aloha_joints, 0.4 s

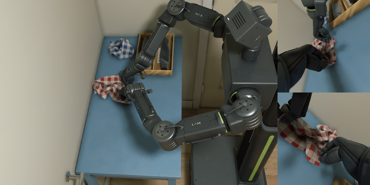R joints 91 42 -124 95 -139 42 -96, 580 -202 805, 0 0 -100, 100 2 0, 3, tips 12 31 105, 18 48 106, 3 47 105, -10 48 102, -24 49 92. L joints 72 15 -90 80 61 -47 9, 565 -69 842, 12 7 -99, -49 87 0, 0, tips 13 -39 102, 18 -47 105, 3 -46 105, -10 -41 103, -23 -44 92. Torso joints 697. Base. Camera 338 872 2154, 11 -60 -79, -99 -8 -8
[1.263, 0.259, -1.565, 1.391, 1.059, -0.821, 0.149, 0.00, 0.013, -0.039, 0.102, 0.018, -0.047, 0.105, 0.003, -0.046, 0.105, -0.010, -0.041, 0.103, -0.023, -0.044, 0.092, 1.593, 0.726, -2.173, 1.667, -2.419, 0.732, -1.671, 0.04, 0.012, 0.031, 0.105, 0.018, 0.048, 0.106, 0.003, 0.047, 0.105, -0.010, 0.048, 0.102, -0.024, 0.049, 0.092, 0.697, 0.000, 0.000, 0.000]

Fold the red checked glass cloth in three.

[1.263, 0.259, -1.565, 1.390, 1.059, -0.820, 0.148, 0.00, 0.013, -0.041, 0.101, 0.018, -0.042, 0.103, 0.003, -0.044, 0.104, -0.010, -0.042, 0.103, -0.023, -0.044, 0.092, 1.618, 0.742, -2.172, 1.701, -2.403, 0.750, -1.679, 0.23, 0.012, 0.021, 0.105, 0.018, 0.057, 0.106, 0.004, 0.057, 0.105, -0.010, 0.058, 0.102, -0.023, 0.059, 0.092, 0.697, 0.000, 0.000, 0.000]
